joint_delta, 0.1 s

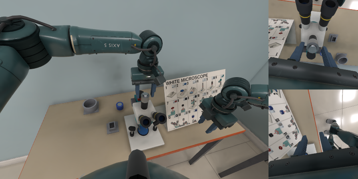R joints 97 70 -110 121 -95 76 -54, 371 -297 184, 0 1 -100, -96 -27 0, 37. L joints 105 7 -100 85 -75 83 -97, 447 -35 293, 0 0 -100, -14 99 0, 51. Torso joints 459. Base. Camera 113 2 614, 75 2 -66, 2 -100 0

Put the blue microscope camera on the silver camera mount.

R500499500500500500501500 L525536518516521519529515 B500500500
